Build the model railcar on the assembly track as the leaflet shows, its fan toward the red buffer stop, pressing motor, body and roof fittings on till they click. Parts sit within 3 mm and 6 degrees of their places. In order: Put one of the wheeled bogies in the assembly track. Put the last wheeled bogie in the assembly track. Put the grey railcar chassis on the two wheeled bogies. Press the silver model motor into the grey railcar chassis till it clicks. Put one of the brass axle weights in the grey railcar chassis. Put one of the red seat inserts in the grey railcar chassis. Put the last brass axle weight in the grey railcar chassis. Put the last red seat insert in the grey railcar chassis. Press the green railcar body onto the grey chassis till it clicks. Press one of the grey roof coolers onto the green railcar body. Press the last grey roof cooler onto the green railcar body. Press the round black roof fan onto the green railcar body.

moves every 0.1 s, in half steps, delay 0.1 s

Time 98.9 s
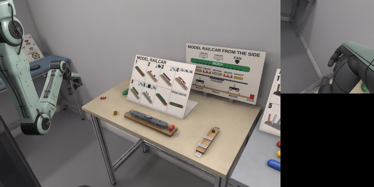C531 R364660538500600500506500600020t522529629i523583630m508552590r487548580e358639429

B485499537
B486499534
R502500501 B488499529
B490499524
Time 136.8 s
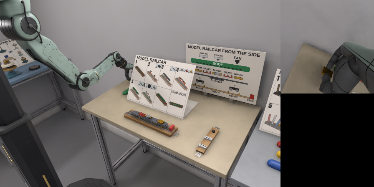C531 R462680602504600503583495555007t522537629i524572631m508554576r487552567e395626504

B485500500
B477500501
B479500501
hold
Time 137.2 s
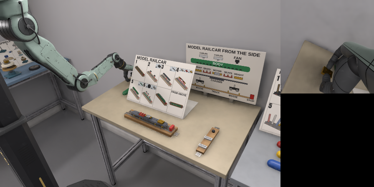C531 R457680596504600503583495556007t522537629i524572631m508554576r487552567e390626498

hold
hold
hold
hold
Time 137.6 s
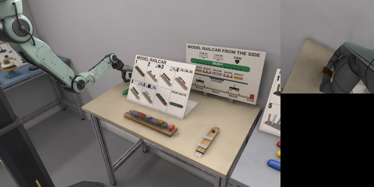C531 R457681596504600502583496556007t522537629i524572631m508554576r487552567e390626498

hold
hold
hold
hold
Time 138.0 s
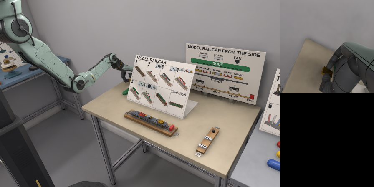C531 R456680595504600503583495556007t522537629i524572631m508554576r487552567e390626498

hold
B501500500
B509500500
B519500500
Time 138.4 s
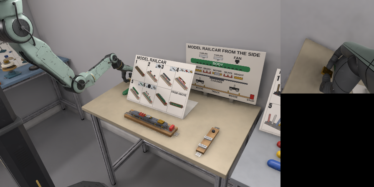C531 R457680596504600503583495556007t522537629i524572631m508554576r487552567e391626499

B523500500
B516500500
hold
hold
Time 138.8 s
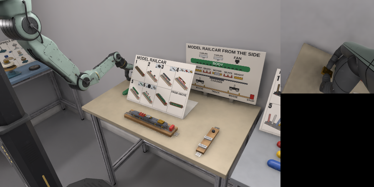C531 R463681603504600502583496556007t522537629i524572631m508554576r487552567e396626505

hold
hold
hold
hold
